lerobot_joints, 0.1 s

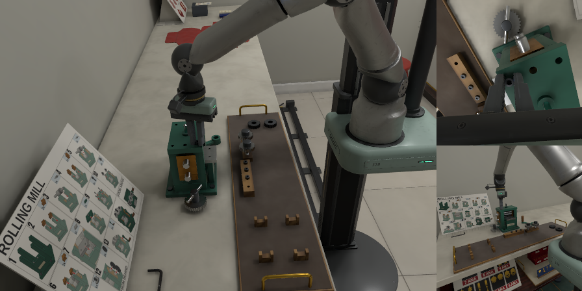R joints 49 34 -40 96 25 59 -80, 149 -521 183, 1 0 -100, -31 -95 0, 12. Torso joints 513. Base. Camera 973 -439 718, -83 -3 -56, 1 100 -7
{"j1.pos": 49.2, "j2.pos": 34.0, "j3.pos": -40.3, "j4.pos": 96.2, "j5.pos": 25.4, "j6.pos": 59.2, "j7.pos": -79.8, "grip.pos": 11, "t1.pos": 512.6, "forward.pos": 0.0, "left.pos": 0.0, "turn_left.pos": 0.0}

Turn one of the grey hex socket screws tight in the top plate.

{"j1.pos": 44.7, "j2.pos": 36.6, "j3.pos": -47.4, "j4.pos": 95.9, "j5.pos": 30.1, "j6.pos": 61.3, "j7.pos": -55.8, "grip.pos": 0, "t1.pos": 512.4, "forward.pos": 0.2, "left.pos": 0.0, "turn_left.pos": 0.0}
